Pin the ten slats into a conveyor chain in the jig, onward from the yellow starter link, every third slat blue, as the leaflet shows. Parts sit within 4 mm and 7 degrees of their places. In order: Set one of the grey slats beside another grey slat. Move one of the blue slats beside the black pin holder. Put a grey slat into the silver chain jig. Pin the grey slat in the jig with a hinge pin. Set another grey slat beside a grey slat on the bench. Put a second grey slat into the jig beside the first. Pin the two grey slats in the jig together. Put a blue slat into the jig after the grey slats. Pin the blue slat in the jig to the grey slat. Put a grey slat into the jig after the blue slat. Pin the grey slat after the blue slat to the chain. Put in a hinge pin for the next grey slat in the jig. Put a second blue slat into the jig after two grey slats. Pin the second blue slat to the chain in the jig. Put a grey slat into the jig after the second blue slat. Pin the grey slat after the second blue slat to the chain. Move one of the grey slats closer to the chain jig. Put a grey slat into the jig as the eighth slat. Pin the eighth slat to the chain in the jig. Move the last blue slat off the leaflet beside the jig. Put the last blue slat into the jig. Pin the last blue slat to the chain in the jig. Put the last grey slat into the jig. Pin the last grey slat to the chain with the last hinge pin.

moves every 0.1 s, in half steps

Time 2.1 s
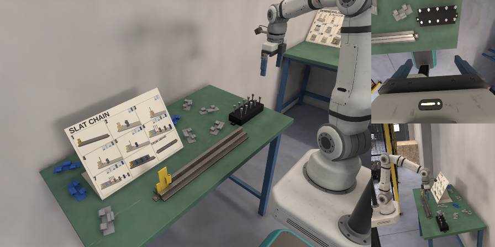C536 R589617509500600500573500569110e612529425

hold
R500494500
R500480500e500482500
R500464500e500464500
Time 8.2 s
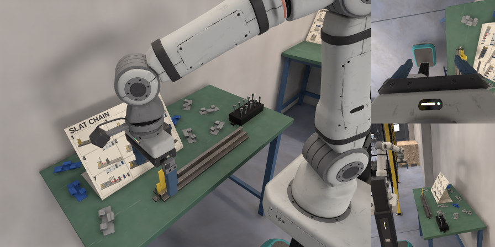C536 R484600348500600500436500577110e570512365

hold
hold
hold
hold
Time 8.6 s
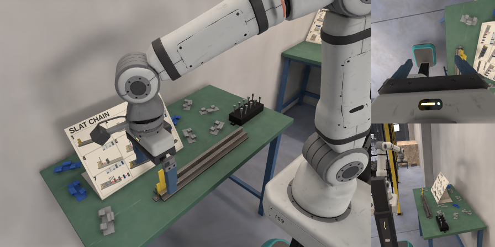C536 R484600349500600500436500577110e570512366

hold
hold
hold
hold
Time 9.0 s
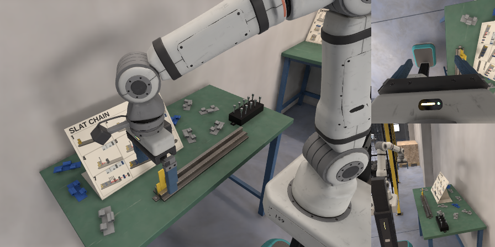C536 R484600349500600500436500577110e570512366

B500500501
B500500510
B499500527
B499500549
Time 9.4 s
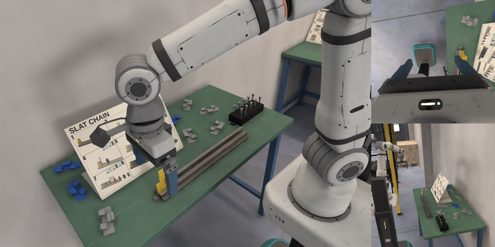C536 R484600347500600500435500576110e570512366

R502500499 B500501566
B500501574
R501500496 B499501571
B499501559
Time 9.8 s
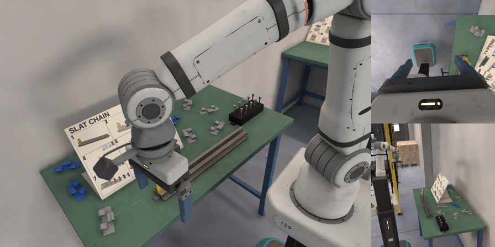C536 R489600332500600500426500567110e572512362

hold
R498500499 B503503517
B506503500
R497500503 B511503485
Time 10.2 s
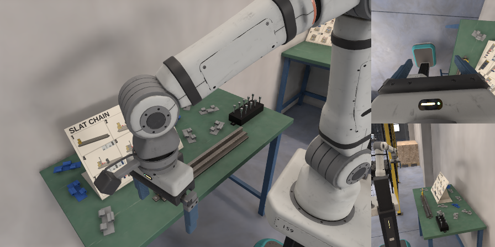C536 R491600325500600500422500563110e572512359

B515502469
R498500499 B518502450
B522501434
R499500504 B527499420
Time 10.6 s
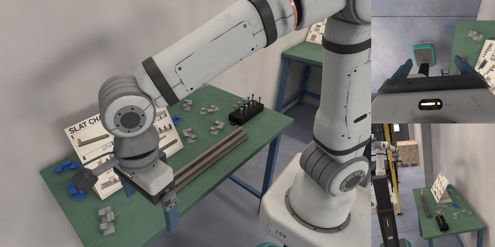C536 R483600326500600500426500567110e566512355

B531498408
B534498399
R499500502 B536496390
R503498503500502500500 B540493382
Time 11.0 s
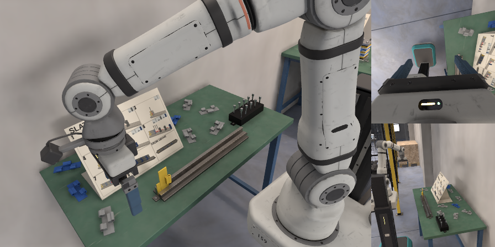C536 R465600340500600500441500581110e554512351

B542491378
B540493378
B542489378
B546484392
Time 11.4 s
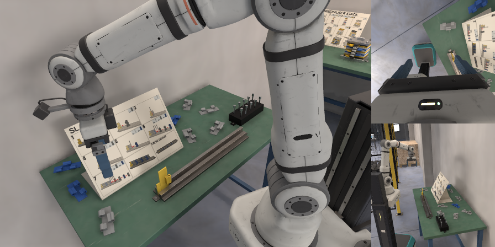C536 R452599362500600500465500594110e537512352

B545486402
B539492413
B541486423
B541481434
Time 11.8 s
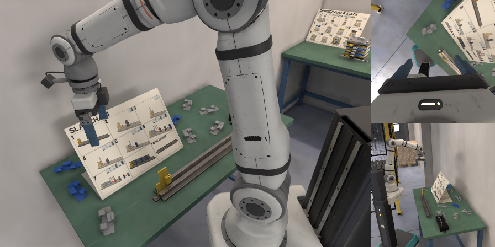C536 R438600394500600500495500600110e519512356

R484512514 B537484431
B535484429
B536479442
B532478446
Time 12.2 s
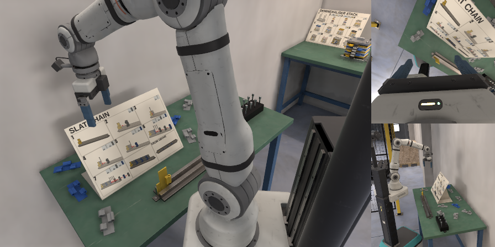C536 R434600412500600500512500599110e505512362

B525482451
B521480459
B519475476
R493506511500498500500 B514476480
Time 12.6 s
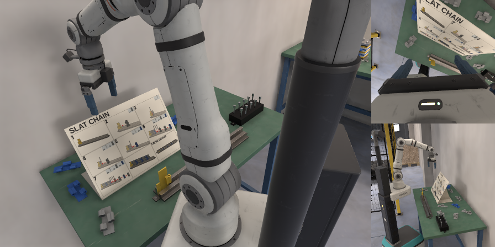C536 R433601430500600499527501596110e497512367

R498500499500498500500 B509476488
B505475499
hold
R499502504
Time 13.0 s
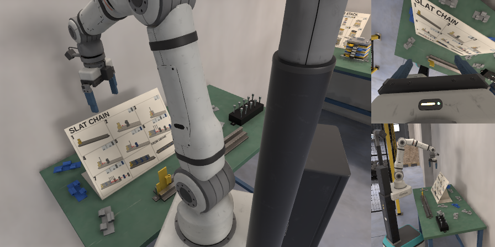C536 R433600432500600499529500596110e494512369

hold
hold
hold
hold
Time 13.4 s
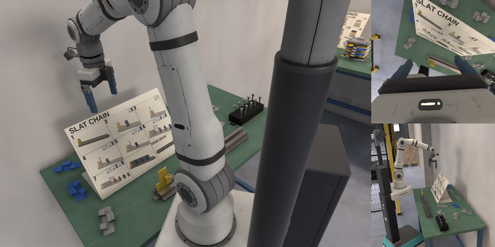C536 R432600431500600500529500596110e494512369

hold
R491514510500506500500 B500500500
R479530523500512500460
R457542544498524499460
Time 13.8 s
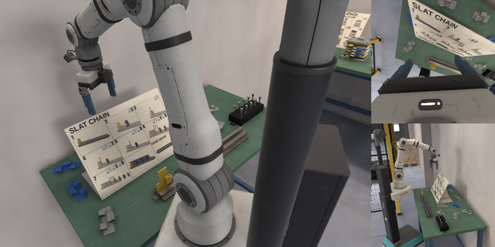C536 R430603433500600500533500595110e491513372

R442542561498536499460
R433536579498548499460
R423532587498554499460
R418528590498560499460
